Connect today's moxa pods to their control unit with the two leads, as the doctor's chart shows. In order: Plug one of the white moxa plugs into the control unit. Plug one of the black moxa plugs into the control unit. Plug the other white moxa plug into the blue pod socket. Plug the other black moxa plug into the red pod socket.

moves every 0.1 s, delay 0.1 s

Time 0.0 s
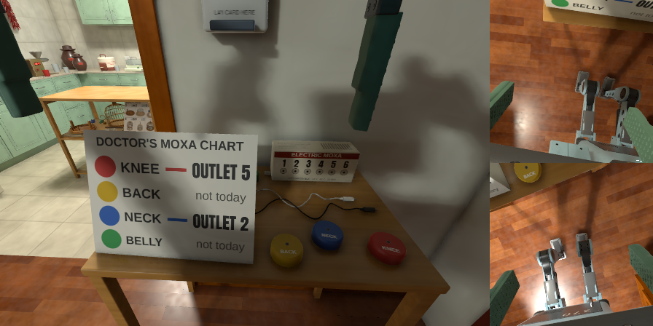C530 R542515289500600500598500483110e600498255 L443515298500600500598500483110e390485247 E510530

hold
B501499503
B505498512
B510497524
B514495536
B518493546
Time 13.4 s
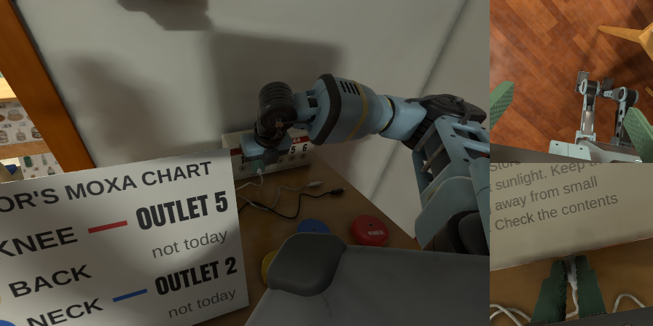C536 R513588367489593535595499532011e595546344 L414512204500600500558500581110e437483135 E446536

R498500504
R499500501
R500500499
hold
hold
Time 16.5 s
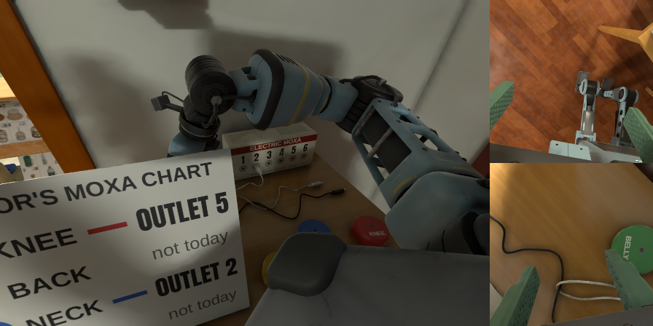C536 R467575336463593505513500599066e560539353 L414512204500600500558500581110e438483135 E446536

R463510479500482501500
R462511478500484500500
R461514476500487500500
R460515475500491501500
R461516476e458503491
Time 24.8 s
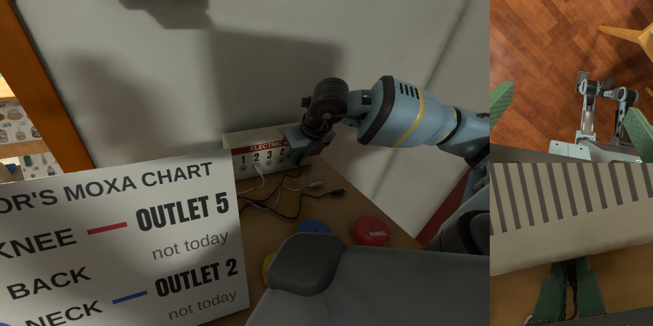C536 R540588375488592537595500532011e617548326 L414512204500600500558500581110e438483135 E446536

hold
hold
hold
R501495498
R502485495
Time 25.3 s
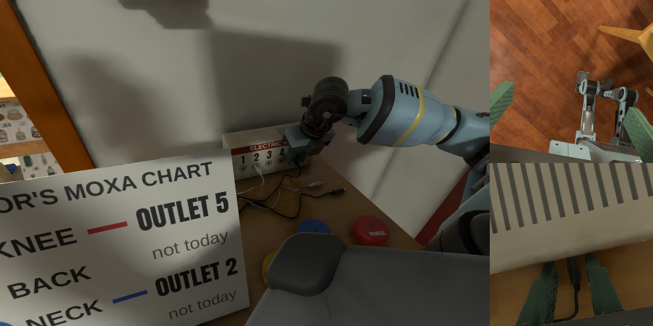C536 R540587375488592537595500532028e617548326 L414512204500600500558500581110e438483135 E446536

R503478492500502500500
R504476491500506500500
R504480491501511500500
R504488492501516499500e494501507
R504494493501518499500
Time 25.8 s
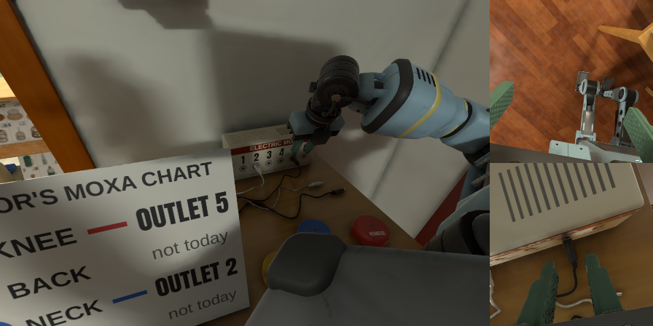C536 R542577370494592539599499516028e616548327 L414512204500600500558500581110e438483135 E446536

R504498494501519499500
R504499494501519499500
R504499493501519500500
R503500493501519500500
R503501493501519499500
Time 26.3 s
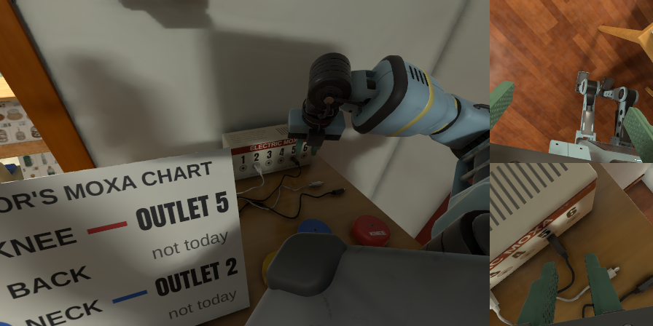C536 R544576367509591541598499481028e612546331 L414512204500600500558500581110e438483135 E446536

R504502493501519499500
R504502493501519499500
R503503494500518499500
R503504494500516500500
R503504494501515500500e495496503
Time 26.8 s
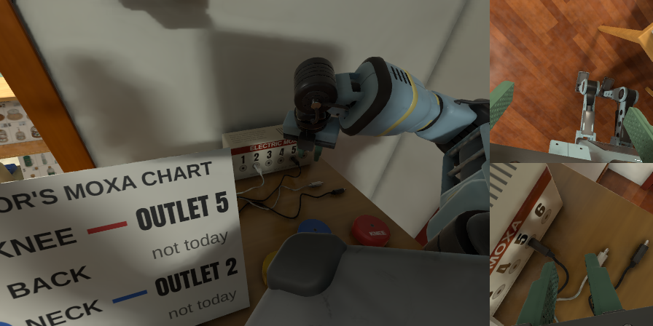C536 R546577363523590536586498449028e607545335 L414512204500600500558500581110e438483135 E446536

R502505494501515499500e494490504 Le500499501
R502506494500516499500e493489504
R503507495500517500500e494490503
R503506495501517500500e495490502
R503507494501518499500e495490503
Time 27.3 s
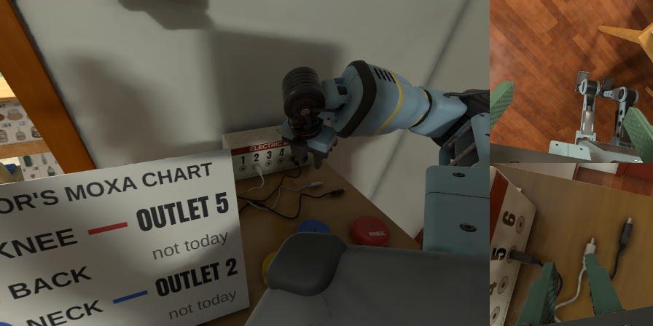C536 R547580361534589529567499426028e604541337 L414513204500600500558500581110e438483135 E446536

R503509494500519499500e494494504
R503510495501519499500e494496504
R503511496501519499500e494496504
R503512497501517500500e497497502
R503512497500514500500e498497501
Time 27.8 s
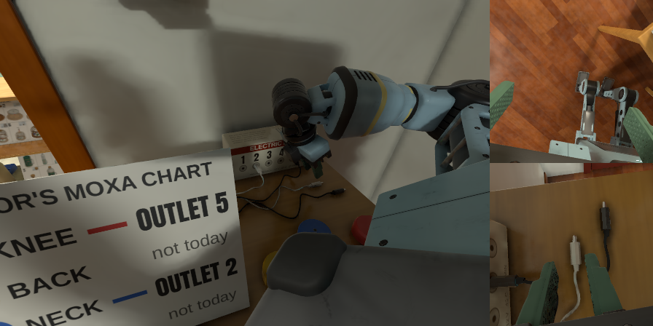C536 R549585358543588517538500407028e601538339 L414512204500600500558500581110e438483135 E446536

R503510498500509500500e500498500
Re499499500
hold
R500500500500500500500
hold
R501504501
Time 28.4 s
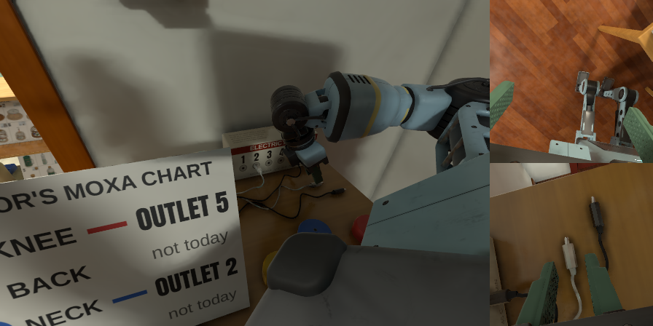C536 R550588358544588514530500405028e601537339 L414512204500600500558500581110e438483135 E446536

R503510502e501491498
R504514503e500489498
R505514502e500492498
R504513502e501495498
R504511501
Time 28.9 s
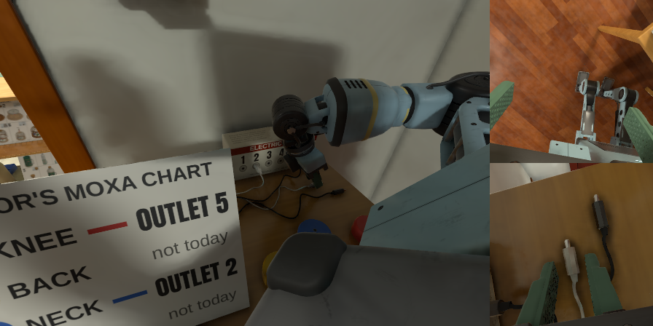C536 R551594359545588514530500405028e602534338 L414512204500600500558500581110e438483135 E446536

R502508501
hold
R500502500
R500502500500500500472
hold
